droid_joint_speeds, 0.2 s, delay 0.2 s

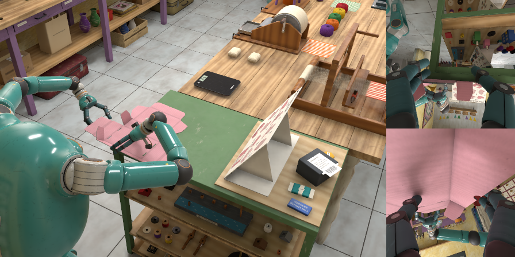R joints 71 45 -54 94 -74 67 51, 440 7 884, -24 66 -71, -97 -10 23, 113, tips 0 -66 145, 12 65 146, -12 64 146. L joints 72 61 -73 56 -33 73 -14, 544 252 830, -7 -79 -61, 100 -8 -2, 80, tips 0 49 146, 12 -48 147, -12 -48 147. Torso joints 452. Base. Camera -493 -967 2057, 65 42 -63, 56 -83 2

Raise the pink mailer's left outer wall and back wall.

[-0.01, -0.01, 0.00, -0.01, 0.00, 0.00, -0.01, 0.10, 0.000, 0.000, 0.000, 0.000, 0.000, 0.000, 0.000, 0.000, 0.000, 0.27, 0.21, -0.02, 0.43, 0.01, -0.09, 0.40, 0.36, 0.000, 0.000, 0.000, 0.000, 0.000, 0.000, 0.000, 0.000, 0.000, 0.002, 0.000, 0.000, 0.00]
